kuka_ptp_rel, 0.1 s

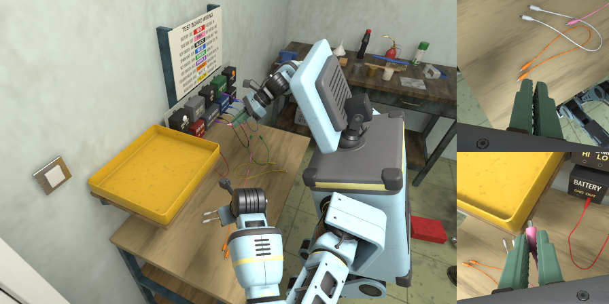R joints 142 33 -86 114 84 -65 50, 500 -18 390, 58 46 -67, 63 -78 0, 11. L joints 118 87 -64 140 -74 83 -164, 352 299 276, 34 -28 -90, -64 -77 0, 4. Torso joints 426. Base. Camera 143 738 981, 34 -67 -66, -89 -46 1

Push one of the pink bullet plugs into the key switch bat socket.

R: PTP_REL {A1 -0.14, A2 1.41, A3 -3.05, A4 1.15, A5 -2.46, A6 -0.16, A7 3.14}
R: GRIP(0.0)
L: PTP_REL {A1 -0.12, A2 0.07, A3 -0.10, A4 0.04, A5 -0.09, A6 -0.11, A7 -0.05}
L: GRIP(6.8)
